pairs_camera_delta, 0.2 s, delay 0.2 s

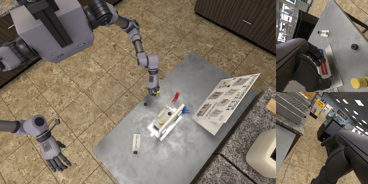R -375 329 812, 25 65 72, 47 57 -67, 96, tips 15 -12 123, 26 105 124, 5 106 125, -16 106 122, -40 102 103. L 126 -9 1102, 49 57 66, 50 -80 33, 40, tips 15 -19 124, 23 -74 126, 5 -74 125, -11 -40 66, -27 -37 59. Base. Camera 2010, -7 -42 -91

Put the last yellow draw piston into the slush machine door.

R: position x=+0 y=+0 z=+0 rotation rx=-0.1 ry=+0.0 rz=+0.1 thumb thumb_x=+0 thumb_y=+0 thumb_z=+0 index index_x=+0 index_y=+0 index_z=+0 middle middle_x=+0 middle_y=+0 middle_z=+0 ring ring_x=+0 ring_y=+0 ring_z=+0 little little_x=+0 little_y=+0 little_z=+0 | L: position x=+6 y=-23 z=+46 rotation rx=-0.8 ry=-2.0 rz=-5.0 grip=+1 thumb thumb_x=+1 thumb_y=+1 thumb_z=+0 index index_x=+0 index_y=+0 index_z=+0 middle middle_x=+0 middle_y=+0 middle_z=+0 ring ring_x=+0 ring_y=+0 ring_z=+0 little little_x=+0 little_y=+0 little_z=+0
